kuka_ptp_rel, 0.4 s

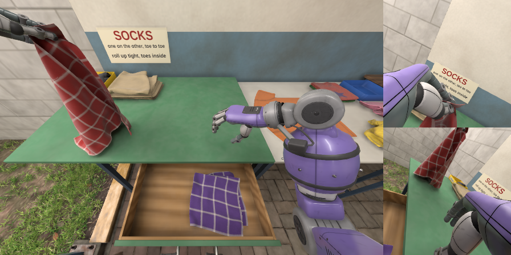R joints 47 21 0 130 64 -98 -20, 433 -108 963, 14 22 -97, 48 83 26, 51, tips 15 14 125, 21 80 125, 4 80 126, -13 81 122. L joints 48 115 -17 121 56 -14 124, 533 332 1210, 61 -65 -46, -78 -61 -18, 0, tips 15 -43 124, 22 -52 126, 4 -47 126, -13 -47 122. Torso joints 407. Base. Head 0 48. Camera 173 0 1285, 67 0 -74, 0 -100 0

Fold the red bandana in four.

R: GRIP(51.7)
L: PTP_REL {A1 -8.35, A2 -3.35, A3 18.69, A4 4.18, A5 1.97, A6 -13.61, A7 7.84}
